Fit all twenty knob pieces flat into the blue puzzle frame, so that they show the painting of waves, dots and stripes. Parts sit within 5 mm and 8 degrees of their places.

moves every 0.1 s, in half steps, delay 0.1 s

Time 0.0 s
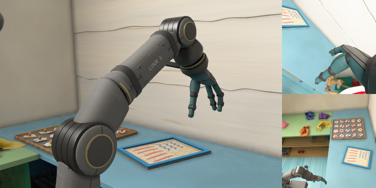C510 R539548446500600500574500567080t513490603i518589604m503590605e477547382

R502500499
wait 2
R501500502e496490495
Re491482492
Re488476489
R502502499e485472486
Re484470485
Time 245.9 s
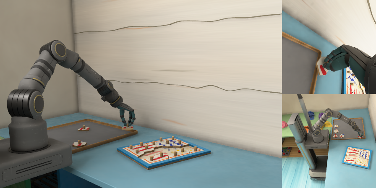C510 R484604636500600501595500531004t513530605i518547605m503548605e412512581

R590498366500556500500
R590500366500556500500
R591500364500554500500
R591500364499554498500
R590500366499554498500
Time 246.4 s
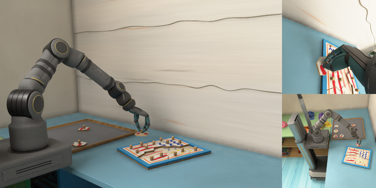C510 R502604607500600501600500491004t513530605i518547605m503548605e418512579

R588500367499554498500
R585500375500550500500
R577502385500546500500e559522483
R561508406500538500500e551522485
R546512431499528498500e540522488
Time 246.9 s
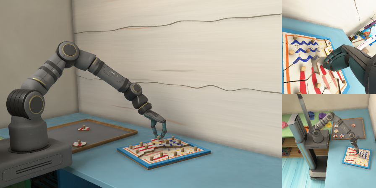C510 R518604583501600501591500458004t513530605i518547605m503548605e428516577

R528512456499518498500e526518496
R517508474e514512498
R508504488500504500500
hold
hold
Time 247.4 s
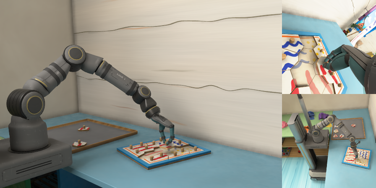C510 R524606572501600500584499446004t513530605i518547605m503548605e434519575

hold
hold
hold
R498498501
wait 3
R503510500
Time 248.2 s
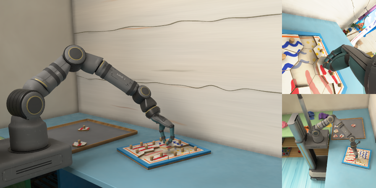C510 R524606573501600500584499446004t513530605i518547605m503548605e433519575

R503522500501502502500
R502528499
R502526499
R500522500
R500516500
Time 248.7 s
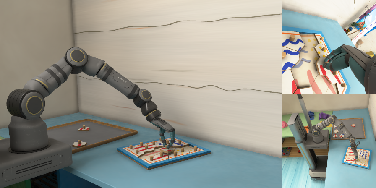C510 R524611573500600501583500445004t513530605i518547605m503548605e435522576

R503512497
R506508492
R508506491
R506504492
R505504496
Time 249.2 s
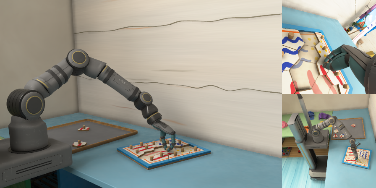C510 R525613571500600501583500445004t513530605i518547605m503548605e436523576

R502506499
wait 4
Rt498501499i500502500m501500500
Ri500503501
Rt498502499
Ri499502501m501499499
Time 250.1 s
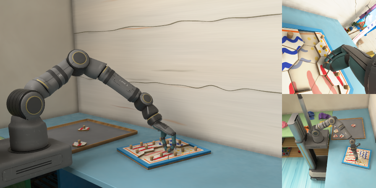C510 R525614571500600501583500445007t512530605i518549606m504549606e437524576

Rt499504499i500499500m500498499
Rt499505498m500497498
Rt497488499i500507500m500507499
Rt498489499i500507500m501507499
Rt498487499m501507499
Rt499492500i500506500m500508501
Rt500497500i500505499m499505501
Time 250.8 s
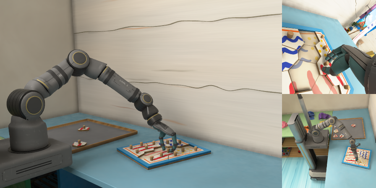C510 R525614571500600501583500445026t510518603i518556606m505557604e437524576

Rt500501501
hold
hold
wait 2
R500484500t503502500
R500470500t503507499i500497500m500498500
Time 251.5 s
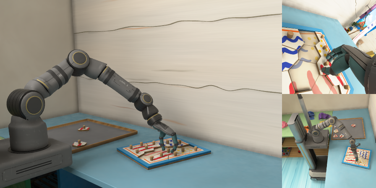C510 R525614571500600501583500445029t510519604i518560605m504560605e436524576

R498458501501498502500t503502500i500501500m500499500
R495458504501494502500t501505500i500498500m500498500
R485466519503482503500t500497500i500500501m499500500
R472480535501468504500t500497500i500499500m499500500
R455488555502448506500m500501500
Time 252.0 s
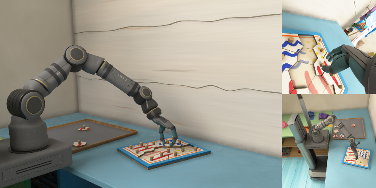C510 R524606573499600502587501450024t513522604i518559605m503559605e433517573

R443494569501434507500
R433496575502424509500m501500500
R428496579501420510500
R425496579499420511500
R426494576499420511500
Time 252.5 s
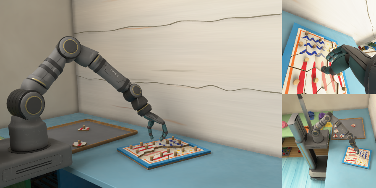C510 R511605588493600500600507498026t513520604i518559605m504559605e430508565

R424494572498420510500
R422494566499418508500
R418496561500418506500
R416496555498418504500
R413498547500418503500
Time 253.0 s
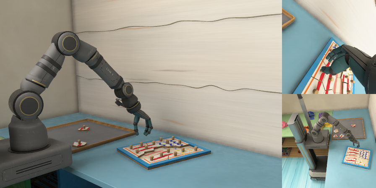C510 R496605602489599494586513549026t513520604i518559605m504559605e432504555

R411500541501420502500
R408500535503420500500
R406502529504420502500
R404502521506418500500
R403502514508418501500
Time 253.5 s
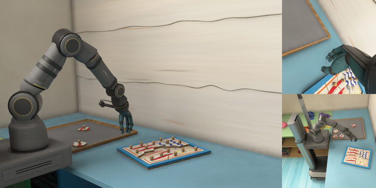C510 R475605611495599488538513592026t513520604i518559605m504559605e437505541

R400500508508418501500
R398500502510420502500
R397502498510420502500
R396502493510420505500
R394502489510418505500
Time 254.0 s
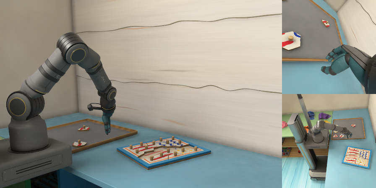C510 R454605613502600493480507598026t513520604i518559605m504559605e445511530

R395502486508420506500
R399504482507424505500
R408508483504432505500e531544496
R426512485503444503500e527540506
R443516489501458504500e522532513
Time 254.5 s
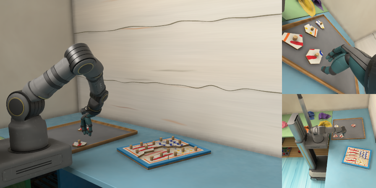C510 R432606610501600499431501572026t513520604i518559605m504559605e452520527

R465514493500474503500
R480510496500486503500
R490506498
R497502500500498500500
hold
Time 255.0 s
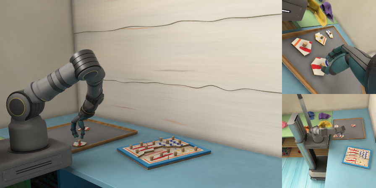C510 R426609609500600500420500560026t513520604i518559605m504559605e453523528

hold
R502500499
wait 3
R500510500
R500520500
R500526500
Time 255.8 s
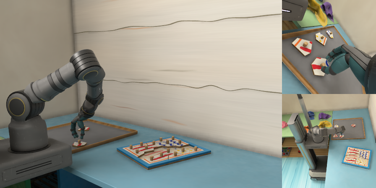C510 R426610609500600500420500560026t513520604i518559605m504559605e454524529

R500524500
R502516499
hold
hold
R500500500
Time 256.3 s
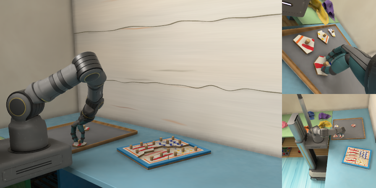C510 R426614609500600500420500560026t513520604i518559605m504559605e455525530

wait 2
Rt501511500i500493500m499493501
hold
Ri500493500m500492500
Ri500493500m500493499
Ri500496500
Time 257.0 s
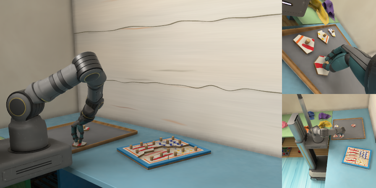C510 R426614609500600500420500560008t514530604i518551605m503551606e455525530

Ri500497500
Rt500502500m501496499
Rt499503500i500498500m501495499
Rt499504500i500497500m501495498
Rt499506500
Rt499507499i500497499m500495497
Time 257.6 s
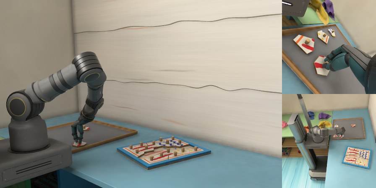C510 R426614609500600500420500560005t513530605i518548606m504548606e455525530

Rt498507498
hold
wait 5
R501490502
R501480502
R500466500
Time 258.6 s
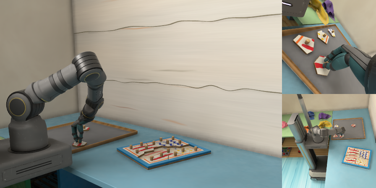C510 R426613609500600500420500560005t513530605i518547605m504548605e455525530

R500456500
R502456499
R502464499
R500478500
hold
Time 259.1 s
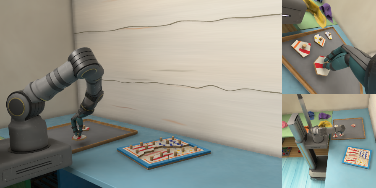C510 R426605609500600500420500560005t513530605i518547605m504548605e452521527

R500496500
hold
hold
R509500498500502500500
R522498494500506500500
R553498488500514500500
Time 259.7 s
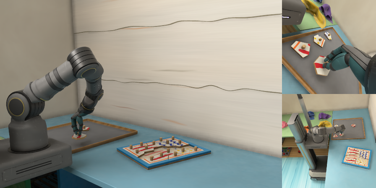C510 R427604609500600500421500561005t513530605i518547605m504548605e452521526

R585498479500524500500
R618500471500534500500
R637500465500540500500
R648500463497544500500
R651500460497544500500
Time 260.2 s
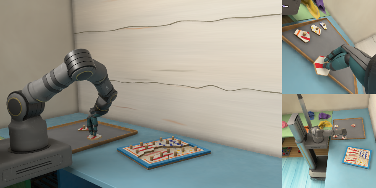C510 R450604603500600500438500578005t513530605i518547605m504548605e451523517

R653500462499544498500
R651500460499544498500
R653498462499546498500
R653500462499546498500
R653500462499544498500
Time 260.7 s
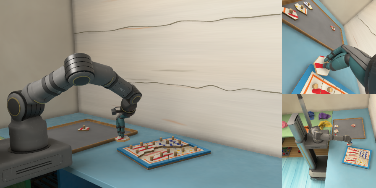C510 R483604594499600499466501594005t513530605i518547605m504548605e451526513

R650500462499544498500
R641500464499542498500e522534516
R627504469499538498500e523538520
R604508473499532498500e521534521
R579512481499524498500e517532520
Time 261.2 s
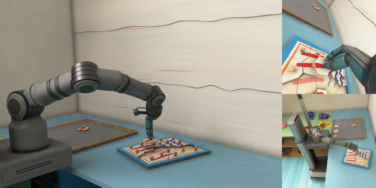C510 R511605585499600498495502600005t513530605i518547605m504548605e456534516

R549510489499516498500
R527508495
hold
hold
hold
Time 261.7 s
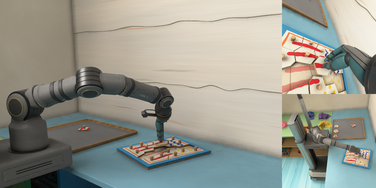C510 R518606584499600498502502600005t513530605i518547605m504548605e458537518

hold
R503510500500502500500
R506520500
R506524500
R503520500
R501512502
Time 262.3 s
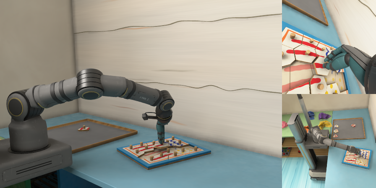C510 R519609584499600498503502600005t513530605i518547605m504548605e458538519

R500506500
hold
R500500500
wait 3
R498500501501500502500
R496504501
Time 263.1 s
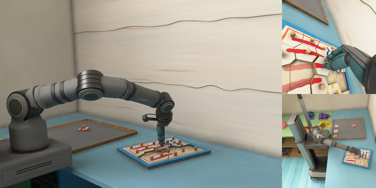C510 R519611584499600498503502600005t513530605i518547605m504548605e458539519

R497508500
R497512500
R498510501
R498508501
hold
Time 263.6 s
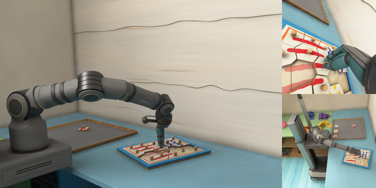C510 R518613584498600498503502600005t513530605i518547605m504548605e459540519

R498504501
R500504500
R500506500
hold
hold
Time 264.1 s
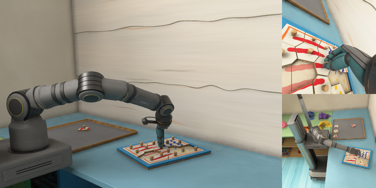C510 R518614584498600498503502600004t513530605i518547605m504548605e459541519

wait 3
Rt497489499i500507500m500507499
Rt499490499i499507500m501507499
Ri498507500m501507499
Rt499488499i500507500m500509500
Rt498495500i501507500m499507501
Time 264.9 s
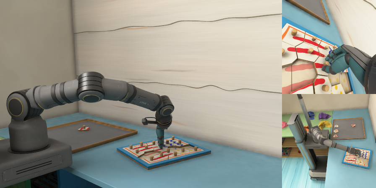C510 R518614584498600498503502600023t511520604i517555605m504556604e459541519

Rt498498500
Rt499502500m500501501
Rt500503500i500501500
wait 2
R500486500t503503500i500499500m500499500
R498470501t503501500
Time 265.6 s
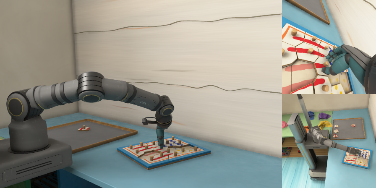C510 R518614584498600498503502600028t510519604i518560605m504560605e459541519

R497458503
R492458507
R474468522500498500500
R453480544
R423492570500496500500
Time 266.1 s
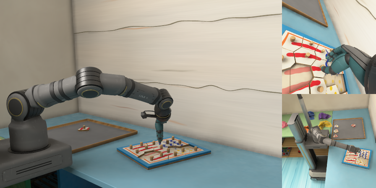C510 R516607586499600498502502600026t513520604i518559605m504559605e457535519

R402498589500494500500
R386500600502492499500
R381498604502492499500
R380498606501492502500
R380500606501492502500
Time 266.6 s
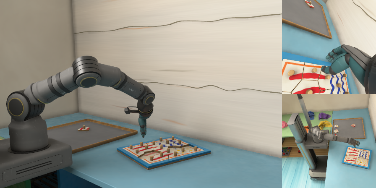C510 R495606606500600498498502600026t513520604i518559605m504559605e454525526

R380500606
R380500606502494499500
R380500606502492499500
R380498606
R378498604501492502500
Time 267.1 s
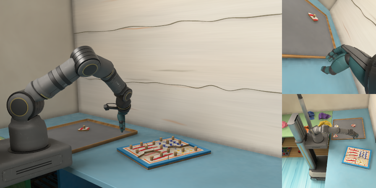C510 R472606627500600499494501600026t513520604i518559605m504559605e451520538

R380498606501492502500
R381500604503492500500
R381500604502494499500
R381498604502494499500
R381498604502492499500
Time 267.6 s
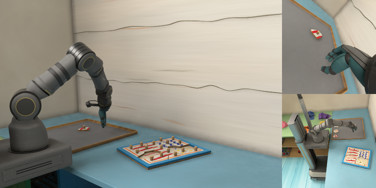C510 R447606650500600499488501599026t513520604i518559605m504559605e443517559

R389500598
R396504588503494500500
R416510571
R437514553500496500500
R461514534500496500500
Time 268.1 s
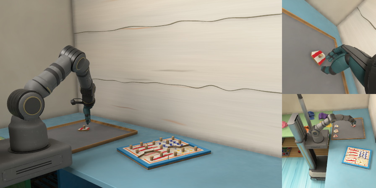C510 R423607672500600500484500599026t513520604i518559605m504559605e429521580

R479510518
hold
hold
hold
hold
hold
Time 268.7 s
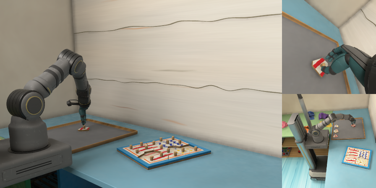C510 R419609675500600500482500598026t513520604i518559605m504559605e428523582

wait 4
R502498499
hold
hold
R502508499
R502518499
R502526499
R502524499
R502516499
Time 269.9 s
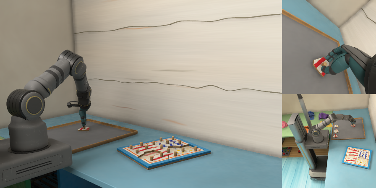C510 R419612675500600500482500598026t513520604i518559605m504559605e428525583

hold
hold
hold
Rt501506500i500494500m500494500
Rt501512500m499493501
Ri500493500m499493501
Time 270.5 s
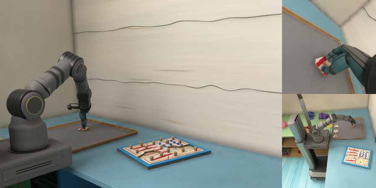C510 R419614675500600500482500598021t513522604i518556605m504557605e428525583

Ri500493500m500492500
Rt500503500i500493500
hold
Rt499502500i500496500m500494498
Rt499504499i499495499m500493497
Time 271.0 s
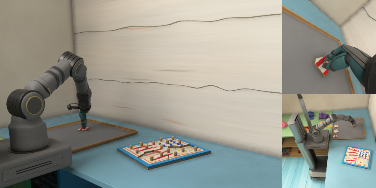C510 R419614675500600500482500598006t514530605i518548606m503549606e428525583

Rt499506498i499494498m500491496
Rt499508498i499494498m501492496
Rt499510496i499495497m501492495
Rt499513496i499496498m501494496
hold
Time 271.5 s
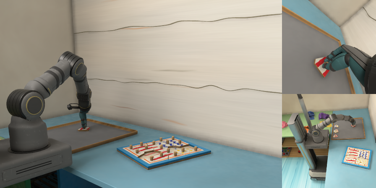C510 R419614675500600500482500598004t513529605i517545605m504546605e428525583

hold
Rt497503499i501501500m500500501
Rt497504499i502501501
Rt497506498i503501501
R502496499t498507498i502499501m500497499
